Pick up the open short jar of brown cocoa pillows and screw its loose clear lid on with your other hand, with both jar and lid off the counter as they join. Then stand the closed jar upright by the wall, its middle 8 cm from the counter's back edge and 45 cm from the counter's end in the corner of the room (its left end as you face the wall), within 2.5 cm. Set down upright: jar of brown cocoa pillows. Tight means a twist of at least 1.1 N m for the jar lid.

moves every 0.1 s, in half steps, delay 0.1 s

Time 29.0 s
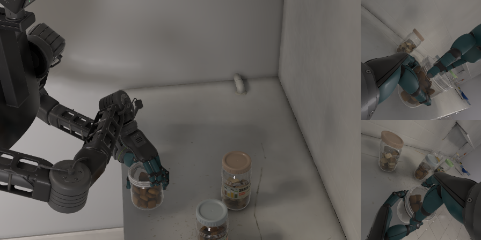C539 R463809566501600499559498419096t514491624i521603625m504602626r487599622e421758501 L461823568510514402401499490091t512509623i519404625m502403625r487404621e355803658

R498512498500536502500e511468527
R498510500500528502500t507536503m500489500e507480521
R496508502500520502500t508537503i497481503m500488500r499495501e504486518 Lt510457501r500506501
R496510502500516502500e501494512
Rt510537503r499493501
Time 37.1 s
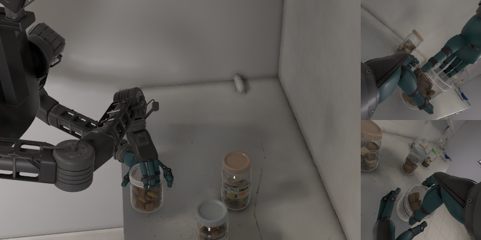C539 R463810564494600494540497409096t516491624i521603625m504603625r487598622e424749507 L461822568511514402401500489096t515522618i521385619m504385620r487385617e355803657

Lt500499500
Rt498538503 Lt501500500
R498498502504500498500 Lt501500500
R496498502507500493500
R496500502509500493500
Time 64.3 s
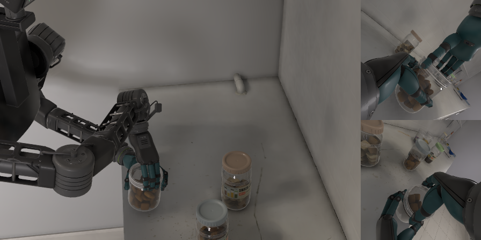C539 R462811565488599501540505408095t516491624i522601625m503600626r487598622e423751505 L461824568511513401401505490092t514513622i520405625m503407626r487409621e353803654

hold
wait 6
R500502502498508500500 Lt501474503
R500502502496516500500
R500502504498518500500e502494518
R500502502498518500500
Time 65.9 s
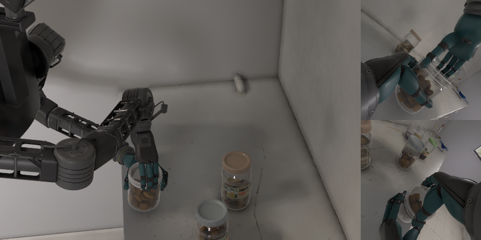C539 R462811565488599500526503403095t509491623i523600625m505601625r488599622e424750510 L460824568509513401400505492092t513514622i520405626m503407626r487410622e354803655

Rt515543503r500496500
R500502500
Rt515542502
hold
R500502500500510500500e501498506 Lt503473503r500507501
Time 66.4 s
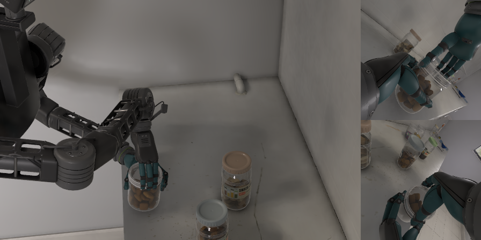C539 R462811565488599500526503404095t512491624i522601625m505601625r488599622e424750509 L461824568508513401400505493092t514514622i520405626m503407626r487410622e355803656

R498504502498514500500t515542502i495480503m498478499r500495501e502492514
hold
R500502502500512500500t516542502m498477499 Lr501505500
hold
hold
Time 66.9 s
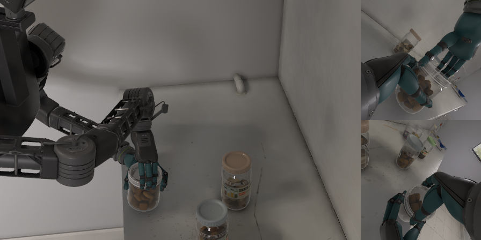C539 R462811566489599499523502403095t514491624i521601625m504602625r487599622e424748511 L460824568507513401400505493092t514513622i520405626m503407626r487410622e355804656

hold
R500500500500500500500
Rt515542501r500496501
hold
hold
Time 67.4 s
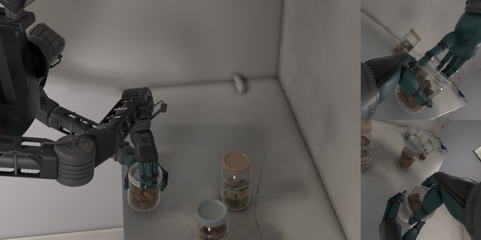C539 R462811566489599499527502404095t517492624i521602625m504601625r487598622e424748510 L461823568508513401400505493092t514513622i520405626m503407626r487410622e355804656

R500500500500500500500
hold
Rt509541501
hold
hold
R500500500500500500500t507541501i497480503r501497500
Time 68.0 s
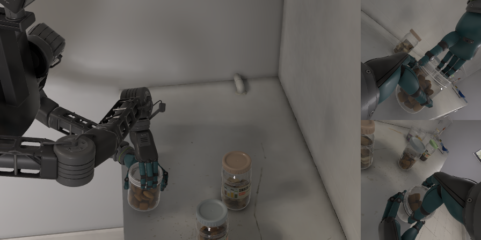C539 R462811566489599498530502404095t518492624i520602625m503601625r487598622e424747510 L461823568508513401400505492092t515513622i520405626m503407626r487410622e355804655

hold
Rt505541502
hold
Rt503525503i498488502m500486500r501498500
Rt501505501i500498500m500498500r500499500
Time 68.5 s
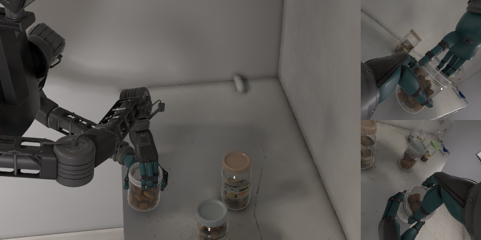C539 R462811566489599498531502405095t518491624i520601625m503601625r487598622e424747509 L461823568509513401400505492092t515513622i520405626m503407626r487410622e354804655

Rt501499500i500502500m500502500r500502500
Rt502497499i500503499m500504500r500503500
Rt502495498i499506497m500507498r500511498
Rt500485492i499514491m500517491r501516495
Rt496486492i499516490m500513493r501513495
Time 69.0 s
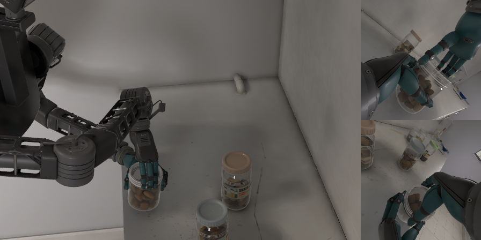C539 R462811566489599498530502405096t519484621i521609623m503610623r487608620e424747510 L461823568511513401401505490092t516513622i520405626m503408626r487410622e354803654

Rt495491494m501508495r500510494
Rt498499498i501503497
Ri501498501 Lt498473503i500527499m501511499r500504500
hold
hold
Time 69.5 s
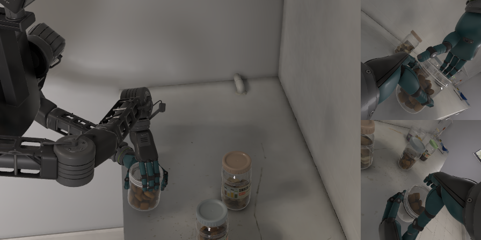C539 R462811566489599498530502404096t515476616i521619616m504618618r487618614e424747510 L461823568511513401401505490092t517513622i521405625m504408626r487410622e354803654

Ri500499501
hold
hold
R502486500
R502472500500498500500
R502458500500490500500 L507498507500498500500
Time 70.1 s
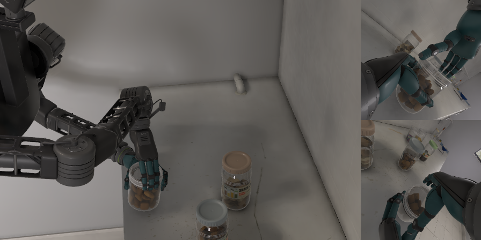C539 R462808566489599498530502405096t515476616i521618617m504618618r487618614e424746509 L461823568511513401401505490092t516513622i521405625m504407626r487410622e353803654

R496450496500482500500 L516498516500494500500t497473503i500527500e510500513
R483448492500474500500e502462470 L532496531502490498500e516500520
R472452485500470500500e501460458 L546496545502486498500e516502512
R462456482500468500500 L562494561502480498500e514504502
R455462479500466502500 L573492572502474498500e516508500
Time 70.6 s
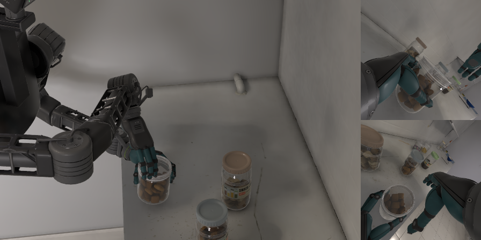C539 R457795563490599496552502414096t515476616i521618617m504618618r487618614e424737500 L471822577522514403402507479092t514513622i521405625m504407626r487409622e357804657

R453464479500466502500 L584492581502472498500e526512499
R455466479500468500500 L590494582502470496500e536514498
R457470481498472500500e490462463 L596496579504470496500e544516497
R464474484498476502500e491450471 L599500575504470496500e554518494
R472480487500480502500e489452477 L603500573502470496500e560518493
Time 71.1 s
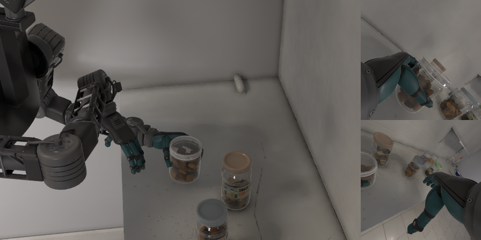C539 R445787558492599493574501432096t515476616i521618617m504618618r487618614e422728489 L496821599547514413412511454092t514513622i521405625m504407626r487409622e367808656

R479486490500486500500e490462483 L603502569502470498500e565518490
R485490494500490500500e493472491 L606502562504470498500t500473503m500512499
R492494497500494502500e495478495 L611502555504468496500
R498496498e498488496 L614500549504468496500
R500498498e498494500 L616502543504470498500e592516443
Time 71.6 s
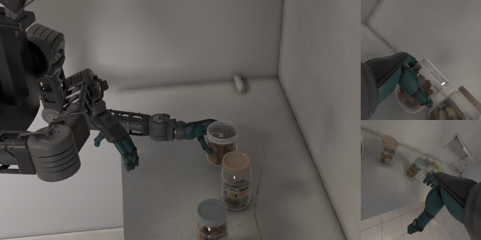C539 R442784556492599492579502439096t515476616i521618617m504618618r487618614e420720486 L526821616569513429428515432092t514513622i521405625m504407626r487409622e387813646

R500500500 L616500545504470498500e596512410
L618498541504470496500e606500353
L618500529502472498500e626472334
L619504522502478500500e640444369
L607510524502486500500e632436436
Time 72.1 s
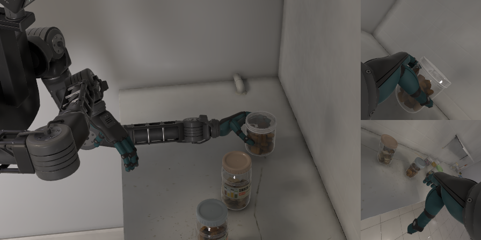C539 R442784556492599492579502439096t515476616i521618617m504618618r487618614e420720486 L561822628585512450448518416092t515513622i521405625m504407626r487409622e418809614

L589520524e612440491
L561532523e586450514
L538534518e565458519
L521528512e543470519
L513518507t501473503
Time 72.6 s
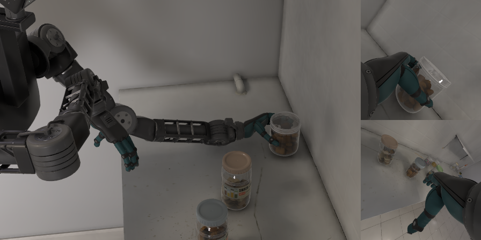C539 R442784556492599492579502439096t515476616i521618617m504618618r487618614e420720486 L573829632586512451449518416092t515513622i521405625m504407626r487409622e439796615

L506510503
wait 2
L500500500
hold
L500504500
L500508500
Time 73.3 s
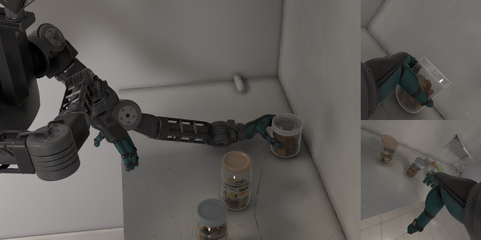C539 R442784556492599492579502439096t515476616i521618617m504618618r487618614e420720486 L574830632586513451449518416092t515513622i521405625m504407626r487410622e441795617

L500508500
L500508502
L500510502
L500508500
L500500500
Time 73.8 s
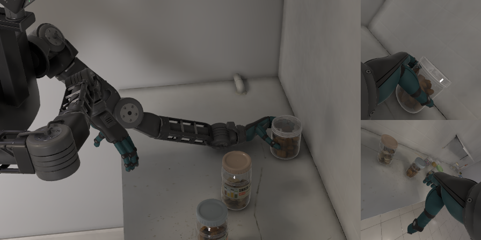C539 R442784556492599492579502439096t515476616i521618617m504618618r487618614e420720486 L574832633586512451450518416092t517513622i521405625m504407626r487410622e443793618

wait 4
Lt498473503
Lt498474504i499525500m500511500
Lt499488503i500512501m500505500r500502500
L500500498t501500500i500499500m500499500r500499500
Lt501502500i500497500m500497500r500497500
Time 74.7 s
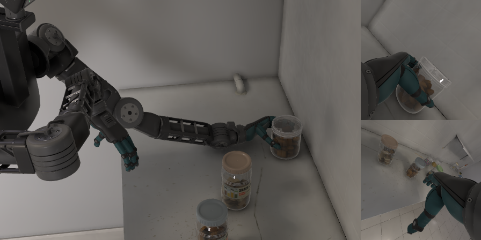C539 R442784556492599492579502439096t515476616i521618617m504618618r487618614e420720486 L574832633586513451449518416094t516515622i521405625m504407626r487410622e442794618

Lt500503499i500496500m500495500r500495500
Lt500505498i500491499m500485499r500483499
Lt499513492i500478490m500474491r500477494
Lt502513491i500483491m500479491r500476490
Lt501507494m500487492
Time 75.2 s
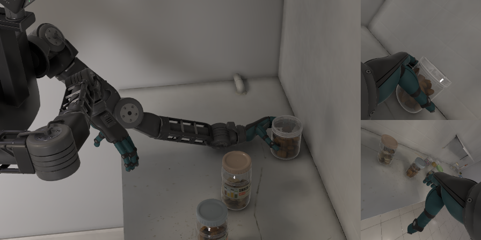C539 R442784556492599492579502439096t515476616i521618617m504618618r487618614e420720486 L574832632586513451449518416096t517529614i521383618m504381618r487383615e442794617

Lt498500499i500494496r500492495
Lt497498501
L495500505
L487498510t500499500
L472498515
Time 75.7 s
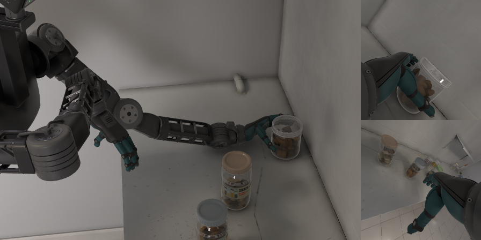C539 R442784556492599492579502439096t515476616i521618617m504618618r487618614e420720486 L573832633586513451449518416096t515528614i521379615m504379616r487378612e441795617

L458496523
L443492531
L430482540
L426470541
L430456540e401546564
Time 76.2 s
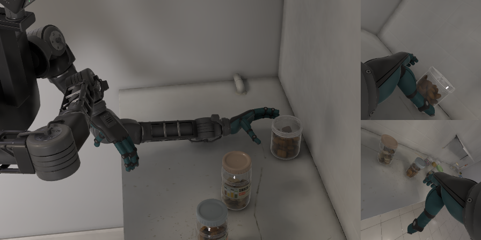C539 R442784556492599493579502439096t515476616i521618617m504618618r487618614e420720486 L556827643586514451449518416096t516527614i521379615m504379616r487378612e420809620

L443450533e415532582
L455456525e433516584
L468466518e456506568
L479476512
L489486507
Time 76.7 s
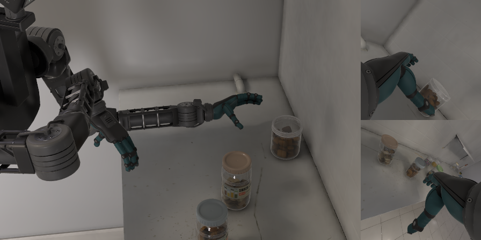C539 R442784556492599493579502439096t515476616i521618617m504618618r487618614e420720486 L546818648586513451449518416096t516527614i521379615m504379616r487378612e404813640

hold
hold
hold
hold
hold
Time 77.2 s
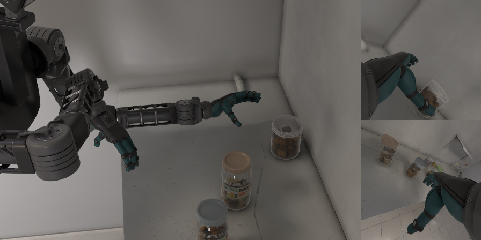C539 R442784556492599492579502439096t515476616i521618617m504618618r487618614e420720486 L546817649586513451449518416096t516527614i521379615m504379616r487378612e403813641

hold
hold
hold
hold
hold
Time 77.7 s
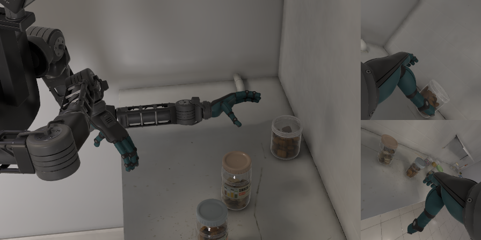C539 R442784556492599492579502439096t515476616i521618617m504618618r487618614e420720486 L546817649586513451449518416096t516527614i521379615m504379616r487378612e403813641

hold
hold
hold
hold
hold
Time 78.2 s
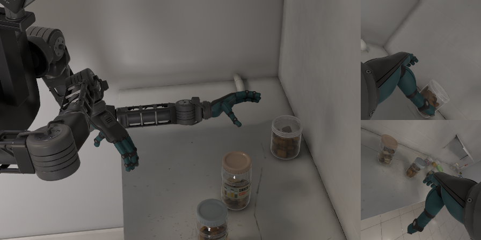C539 R442784556492599492579502439096t515476616i521618617m504618618r487618614e420720486 L546817649586513451449518416096t516527614i521379615m504379616r487378612e403813641

done
